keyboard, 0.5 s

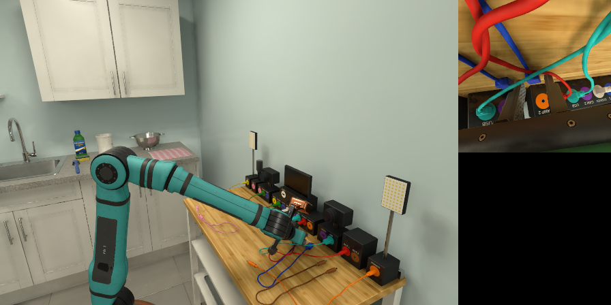R 257 602 858, 53 65 54, -72 0 70, 29. Camera 1482, -1 27 96, 100 3 0

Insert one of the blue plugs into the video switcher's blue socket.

> f1 x20
